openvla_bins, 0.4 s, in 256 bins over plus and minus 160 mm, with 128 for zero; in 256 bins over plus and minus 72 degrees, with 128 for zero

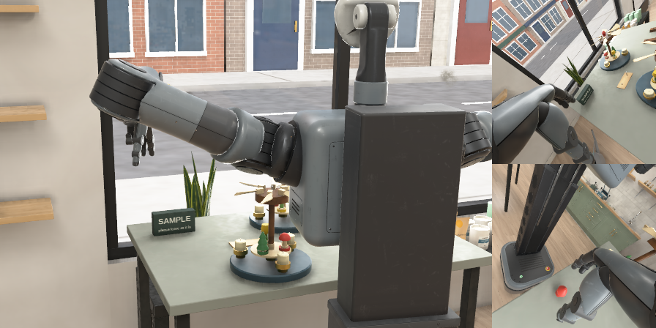R 357 216 1672, -1 97 25, -71 17 -68, 81, tips 17 0 124, 28 96 126, 6 99 125, -13 40 67. L -263 -22 1573, 0 97 24, -10 24 -97, 96, tips 17 10 123, 29 -103 124, 6 -103 124, -13 -40 66. Base. Camera 670, 1 -97 -24

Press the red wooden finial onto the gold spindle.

128 135 130 128 128 128 126 128 137 128 127 116 128 128 116 128 128 128 128 128 128 128 128 128 128 255 128 128 128 128 128 128 128 128 128 128 128 128 128 128 128
